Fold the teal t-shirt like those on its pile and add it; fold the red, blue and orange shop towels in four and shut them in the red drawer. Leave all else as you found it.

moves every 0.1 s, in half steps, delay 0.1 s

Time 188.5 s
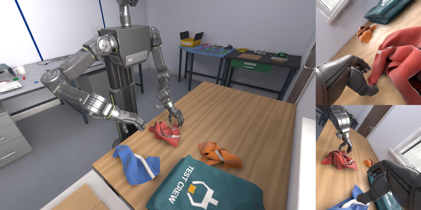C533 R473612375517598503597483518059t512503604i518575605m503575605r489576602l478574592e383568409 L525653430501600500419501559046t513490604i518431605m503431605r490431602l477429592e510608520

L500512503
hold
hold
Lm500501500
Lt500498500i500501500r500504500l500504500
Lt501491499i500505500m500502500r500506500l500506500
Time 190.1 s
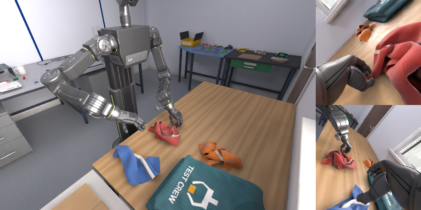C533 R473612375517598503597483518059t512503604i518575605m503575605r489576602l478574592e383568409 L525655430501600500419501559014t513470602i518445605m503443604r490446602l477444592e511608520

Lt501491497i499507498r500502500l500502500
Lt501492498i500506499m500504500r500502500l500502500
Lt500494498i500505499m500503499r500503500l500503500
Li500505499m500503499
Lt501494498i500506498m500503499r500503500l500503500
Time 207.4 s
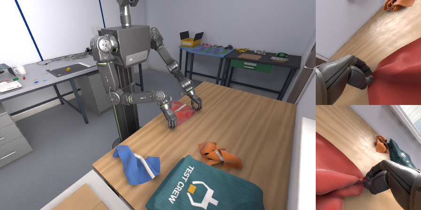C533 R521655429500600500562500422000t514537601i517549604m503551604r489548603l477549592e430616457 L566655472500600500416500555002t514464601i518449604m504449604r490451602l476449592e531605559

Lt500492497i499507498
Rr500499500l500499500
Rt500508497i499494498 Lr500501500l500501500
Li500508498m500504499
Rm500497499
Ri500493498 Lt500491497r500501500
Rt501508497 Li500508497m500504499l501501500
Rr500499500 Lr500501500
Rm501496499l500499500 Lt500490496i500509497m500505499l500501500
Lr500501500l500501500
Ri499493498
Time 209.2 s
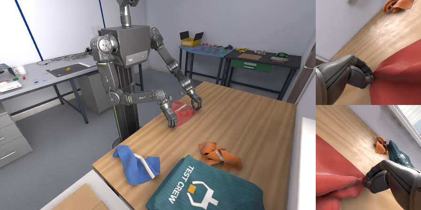C533 R521653429501600499564498423000t514537602i517548605m503550605r489545603l477546592e430616457 L566653472502600499418502557000t514464602i518451605m503452605r490455602l477454592e531604561

R503446495492490494500t501511495r500499500l500499500 L501446504494514492500t500489495r500501500
R505444493492490494500 L503442503494514492500r500501500
R505442493495490494500 L503440503494514492500
R506438495494490492500 L504438505494512492500e524474522
R509434495490488488500 L504434505491512489500
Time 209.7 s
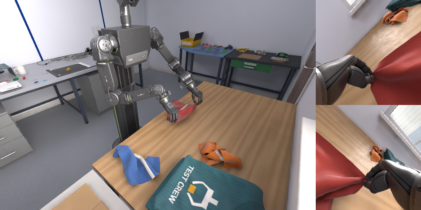C533 R522641428506600494569491429000t514537602i517548605m503550605r489544603l477545592e429616454 L567641473507600494424509565000t514464603i518451605m504452605r490457602l477455591e535600565

R512428495487488485500e499494474 L506428508488510486500
R516424497486488483500 L508424509484510484500
R519420497486488483500 L512420511484508484500
R522418498486486483500 L515418511484508484500
R523414499486486483500 L515414511484510484500
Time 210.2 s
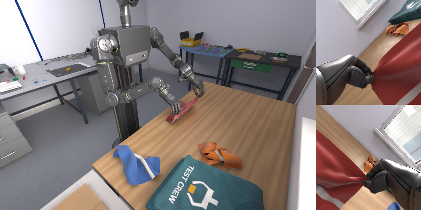C533 R526626427517598486574478436000t514537602i517548605m503550605r489544603l477545592e430614449 L569626474516598485431522569000t515464602i518451605m504452605r490457602l477455591e538595572

R521412500486486480500 L513412512485510482500
R518414503486488480500 L512414514485510482500
R514416504485488482500 L509416514484510484500
R509418505486488483500 L507418512484508484500
R505420506489488483500 L506422510486508486500e515464527
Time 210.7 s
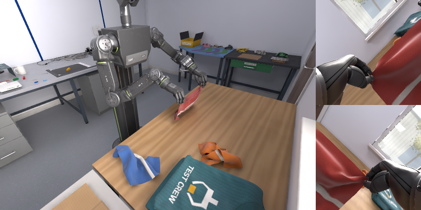C533 R531608427531593478576462447000t514537602i517548605m503550605r489544603l477545592e434613445 L572608476526593472440538570000t515464602i518451605m504452605r490457602l477455591e542588579

R501424507490490482500 L504424507486506486500e513466525
R500426506490492482500 L502424509484506487500t500489495
R500428506490492482500 L501426507484506487500
R500428506490492485500e513488476 L501428507484506487500
R500428506490490485500e515488474 L501428507487506488500
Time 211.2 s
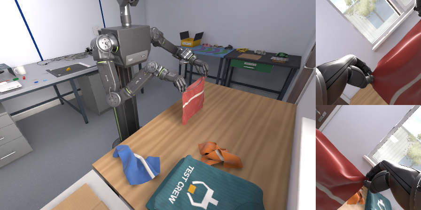C533 R533591428544586474574449456000t514537602i517548605m503550605r489544603l477545592e436611442 L574591478533586461447551568000t515463602i518451605m504452605r490457602l477455591e544581585

R498430504491490484500e513488476 L501430507487506488500
R497442503493492485500e510492484 L498442504488504489500
R497464503e505494491 L497464503
Re502498496
R497496500499500498500
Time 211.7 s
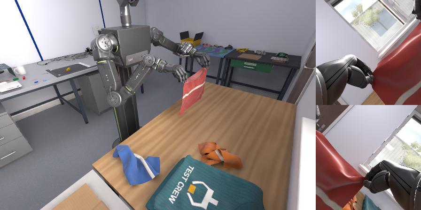C533 R533578429554579472570439463000t514537602i517548605m503550605r489544603l477545592e439609438 L575578478538579452454561565000t515463602i518451605m504452605r490457602l477455591e545576588

Rt500510496
R497500500
hold
hold
hold
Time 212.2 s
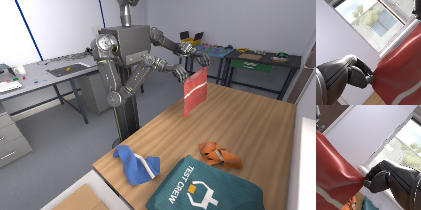C533 R533577429554579471570439464000t514537602i517548605m503550605r489544603l477545592e439608438 L575578478538579452455561564000t515463602i518451605m504452605r490457602l477455591e545576588

hold
L496498498
hold
hold
hold
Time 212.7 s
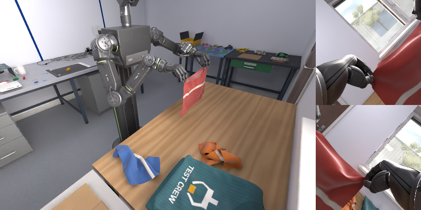C533 R533577429554579471570439464000t514537602i517548605m503550605r489544603l477545592e439608438 L575578478538579452455561564000t515463602i518451605m504452605r490457602l477455591e545576588

hold
hold
hold
hold
hold
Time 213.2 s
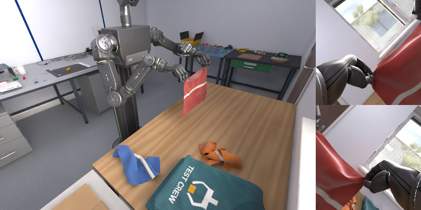C533 R533577429554579471570439464000t514537602i517548605m503550605r489544603l477545592e439608438 L575578478538579452455561564000t515463602i518451605m504452605r490457602l477455591e545576588

hold
hold
hold
hold
hold
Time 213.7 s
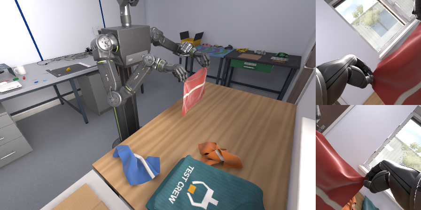C533 R533577429554579471570439464000t514537602i517548605m503550605r489544603l477545592e439608438 L575578478538579452455561564000t515463602i518451605m504452605r490457602l477455591e545576588

hold
hold
hold
hold
hold
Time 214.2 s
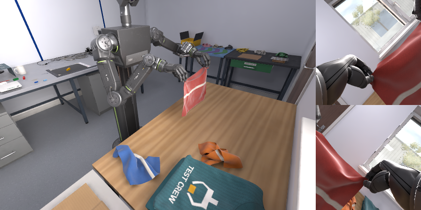C533 R533577429554579471570439464000t514537602i517548605m503550605r489544603l477545592e439608438 L575578478538579452455561564000t515463602i518451605m504452605r490457602l477455591e545576588

hold
hold
hold
R502498496 L503498497
R532502476 L532502479
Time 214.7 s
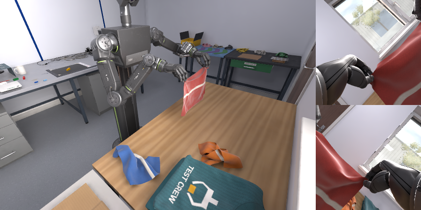C533 R533577429554579471570439464000t514537602i517548605m503550605r489544603l477545592e439608438 L575578478538579452455561564000t515463602i518451605m504452605r490457602l477455591e545576588

R566506455e538474468 L565506456
R589512441501502502500e550460453 L588510439
R593512437e552458456 L592512436501498502500
R586512441e549458464 L586512441
R576510447502502499500e543456464 L578510447
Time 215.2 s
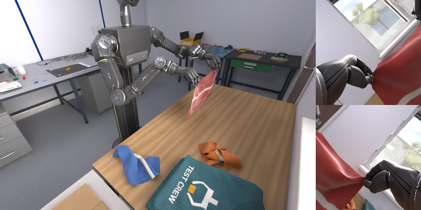C533 R549580419553580471571440463000t514537602i517548605m503550605r489544603l477545592e446603432 L590580468538580453454561565000t515463602i518451605m504452605r490457602l477455591e549579578

R568512453500502500500e540458469 L569510455500498500500
R562514459500502500500e537458469 L562512459
R554516462e532460473 L554514462502498499500m500505498
R547516466500502500500e529466481 L547516466502498499500
R538516471e526478494 L538516473
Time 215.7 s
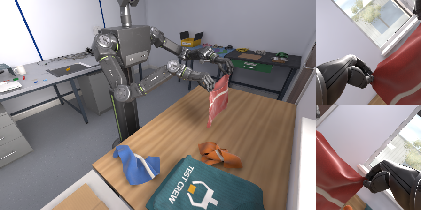C533 R563583409552580471571440462000t514537602i517549605m503550605r489544603l477545592e455595425 L604583459538580454453560565000t515463602i518451605m503452605r490457602l477455591e554580565

R529516478501502502500e526490509 L530516480500498500500
R520516486 L520516486501498502500
R512518493501502502500 L514518491
R503520497 L503520497501498502500
R496522501501502502500 L496520501501498502500
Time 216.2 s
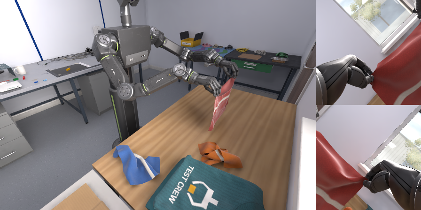C533 R569587406551581471571441461000t514537602i517549605m503550605r489544603l477545592e459592426 L610587455538581455452559565000t515463602i518451605m503452605r490457602l477455591e555580559

R490522506503500503500 L488522507503498500500
R483522511 L483522511504500502500
R480524514503500503500 L480524514
R477526516 L477522516503500503500
R473522520504500505500 L471522522504500505500
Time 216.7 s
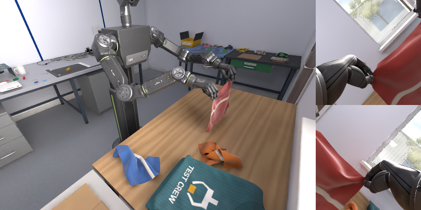C533 R567592407549582472572443460000t514537602i517548605m503550605r489544603l477545592e457594427 L608592457537582456451557566000t515463602i518451605m503452605r490457602l477455591e553582560

R465522527502500506500 L467520525505500503500
R459518532504500507500 L459520532507500505500
R453520537504500507500 L453518537507500505500
R450518540504500507500 L450518540507500505500
R450520540504500507500 L450520540507500505500
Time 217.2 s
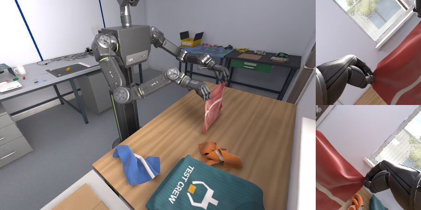C533 R558597415545585474574448458000t514537602i517548605m503550605r489544603l477545592e450600430 L599597464534585460448552568000t515464602i518451605m503452605r490457602l477455591e550584569

R451522538505500509500 L450524537508500506500
R454526536505500509500 L453526534509500508500
R457530533506500510500 L455528533509500508500
R459532532506500510500e474514506 L457530533509500508500
R459532532506500510500e474512506 L459532532509500508500
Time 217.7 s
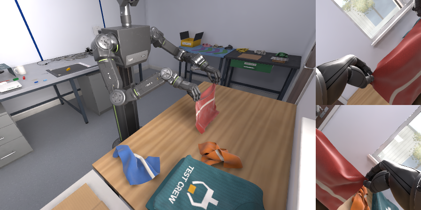C533 R549603422539589477578454456000t514537602i517548605m503550605r489544603l477545592e444604432 L590603472530589465446546571000t515464602i518451605m503452605r490457602l477455591e546584577

R459532532506500510500e474512506 L460534531509500508500
R460534531506500510500 L460534531509500508500
R462536532506500510500 L460534531509502508500
R462538529506500510500 L462536529509502508500
R462536529506500510500 L462536529509500508500
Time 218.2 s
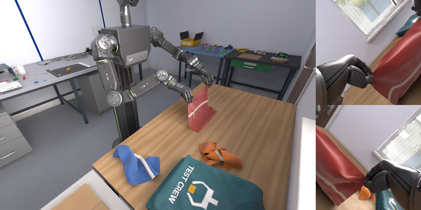C533 R541610429533592481580461455000t514537602i517548605m503549605r489544603l477545592e439607434 L582610478525592471444539573000t515464602i518451605m503452605r490457602l477455591e544583582

R463536528506500510500 L463536528509500508500e492494522
R463536528506500510500m500495498 L463536528509500508500e493492519
R466538528506500510500 L465538527509500508500
R466540528506500510500 L465538527509500508500
R467540525506500510500 L467540525509500508500
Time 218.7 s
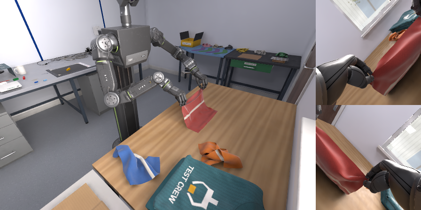C533 R533619435526596485583470453000t514537602i517548605m503549605r489544603l477545592e432610438 L574620485519595477442530576000t515464602i518451605m503452605r490457602l477455591e541582587

R468538524506500510500 L468538524509500508500
R477526516 L477526516
R486514509
hold
hold
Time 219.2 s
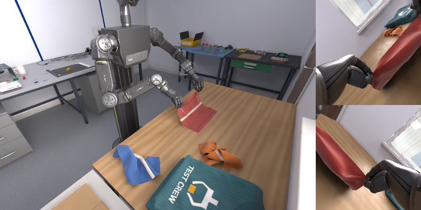C533 R529625439521597488584475452000t514537602i517548605m503549605r489544603l477545592e429611440 L570625488516597481441525577000t515464602i518451605m503452605r490457602l477455591e540582589

hold
R497508503 L497508503
R498516504 L497516505
R500524506 L498524507
R500524506 L500524506
R500522506 L500522506
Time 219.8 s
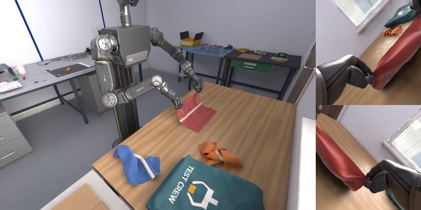C533 R529627439521597488584476452000t514537602i517548605m503549605r489544603l477545592e429611441 L570627489516597481441525577000t515464602i518451605m503452605r490457602l477455591e539583590

R501518504 L500518503
R506516500 L506514500
R510512497 L510512497
R519510489 L519510489
R529508481 L527508482
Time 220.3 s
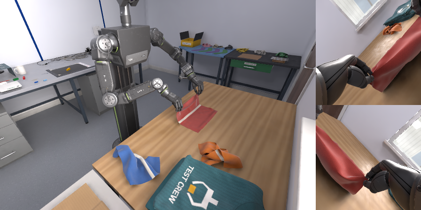C533 R531632440521597488584476452000t514537602i517548605m503549605r489544603l477545592e429612442 L572632489516597481441525577000t515464602i518451605m503452605r490457602l477455591e538585589

R536506475 L536506475
R539506472 L539506472
R540508469e537488485 L541508471
R540510469 L540508469
R538512468500500500500 L540512467500500500500
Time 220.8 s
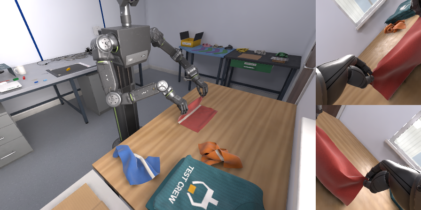C533 R539634434521597488584476452000t514537602i517548605m503549605r489544603l477545592e437610440 L580634484516597481441524577000t515464602i518451605m503452605r490457602l477455591e541587582

R540516467501500502500 L541516465501500502500
R543522464 L543522464
R544526463501500502500 L544524463503500500500
R543528461501500502500t500511495 L542528462503500500500
R540528464 L540528464
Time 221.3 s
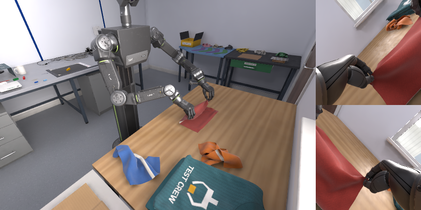C533 R548638428520597489585477452000t514537602i517548605m503549605r489544603l477545592e444607438 L589638477514597482441523577000t515464602i518451605m503452605r490457602l477455591e544589573

R531530471501500502500 L532528473503500500500
R522528479501500502500 L523526481503500500500
R512526490504500505500 L511526488505500503500
R503522495504500507500 L503522495507498505500
R499522498505500509500 L499522498508500506500
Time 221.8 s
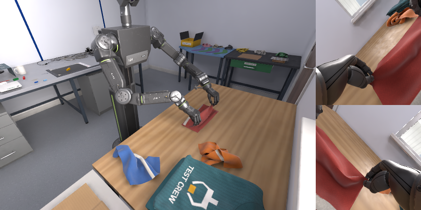C533 R555645422517598491585481452000t514537602i517548605m503549605r489544603l477545592e451604438 L596645471513598485440519578000t515464602i518451605m503452605r490457602l477455591e546591563

R498520501505500509500 L497520500508500506500
R497520503505500509500 L497520503508500506500
R494518502505500509500 L494518502509500508500
R491520505506500510500 L491518505509500508500
R490518506506500510500 L488516505508500506500
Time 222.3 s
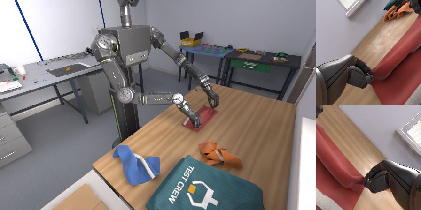C533 R554649422511599494586487451000t514537602i517548605m503549605r489544603l477545592e454603439 L595649472508599490439512579000t515464602i518451605m503452605r490457602l477455591e546591560

L491512505507500505500t500488495
hold
hold
hold
R485480510 L488478510499500498500i499510497l500501500
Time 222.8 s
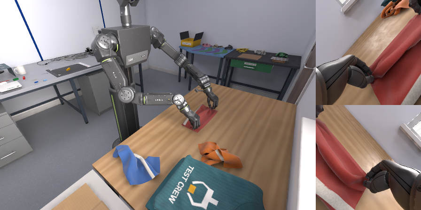C533 R553652423506600496587493451000t514537602i517548605m503549605r489544603l477545592e454603439 L594652473504600495439507579000t515464603i518451605m503452605r490457602l477455591e547591559

R473462520499500498500 L479460518497500497500e505486537
R462450529497500497500 L469450526
R459452532e461514494 L466450528497500497500i500510496r500501500
R459460535499500496500e462512495 L465458530496500498500
R457470533 L463468531
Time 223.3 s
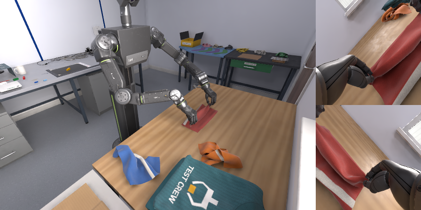C533 R548645427508600495587491451000t514537602i517548605m503549605r489544603l477545592e449606438 L590645476506600493439509579000t514464603i517451605m503453605r490457602l477456591e547588566

R454480539 L459478535
R450486540 L453484537
R445490543500500500500 L447490542500500500500
R442492546 L442492546
R442492546 L442494546
